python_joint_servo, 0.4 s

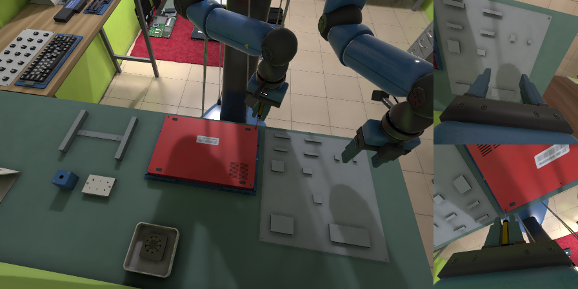R joints -48 7 95 0 -103 -115, 345 83 103, 0 0 -100, -28 -96 0, 18. L joints 17 9 98 0 -108 -17, 473 337 136, 0 1 -100, 0 100 1, 63. Torso joints 788. Base. Camera 789 14 633, -51 -7 -86, -16 99 2
right.servo_j([-0.844, 0.126, 1.666, 0.000, -1.795, -2.012])
right.gripper.move(0.018)
left.servo_j([0.296, 0.166, 1.719, -0.004, -1.879, -0.300])
left.gripper.move(0.063)
torso.move(0.788)
base.move(0.000, 0.000, 0.000)

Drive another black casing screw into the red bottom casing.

right.servo_j([-0.847, 0.123, 1.667, -0.003, -1.794, -2.871])
right.gripper.move(0.000)
